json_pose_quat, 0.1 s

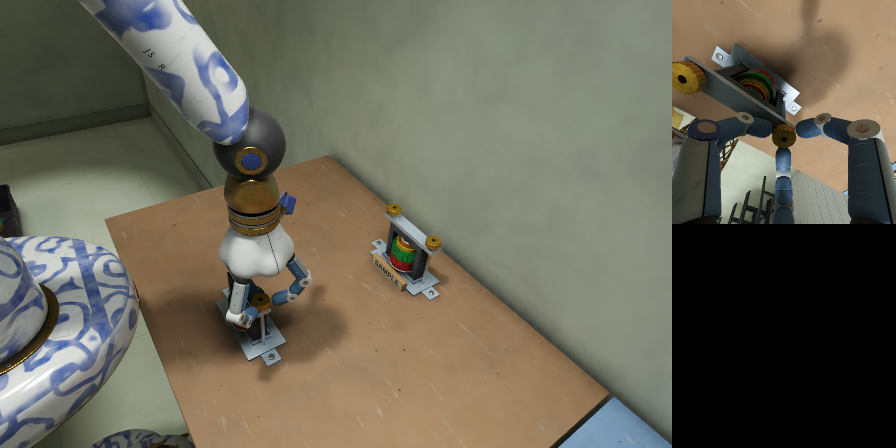R 369 -111 950, -1 -1 -100, 13 -99 1, 30, tips 0 -23 132, 20 11 132, -20 11 132. Base. Camera 216 -487 1430, 45 63 -64, 84 -54 6
{"arm": {"position": [0.369, -0.111, 0.950], "rotation": [0.005, 0.998, 0.065, -0.005], "gripper": 0.030, "thumb": [0.000, -0.023, 0.132], "index": [0.020, 0.011, 0.132], "middle": [-0.020, 0.011, 0.132]}, "base": [0.000, 0.000, 0.000]}

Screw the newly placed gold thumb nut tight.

{"arm": {"rotation": [0.004, 0.952, 0.305, -0.005], "index": [0.020, 0.012, 0.132]}}
